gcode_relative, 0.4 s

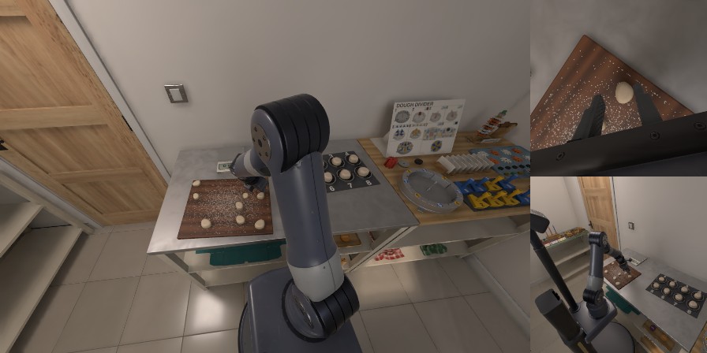R 504 78 89, 28 -28 -92, -71 -71 0, 40. Base. Head -10 48. Camera 19 140 707, 66 -12 -74, -18 -98 0

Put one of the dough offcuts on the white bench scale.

G91 G1 X-0.8 Y-1.8 Z-9.7
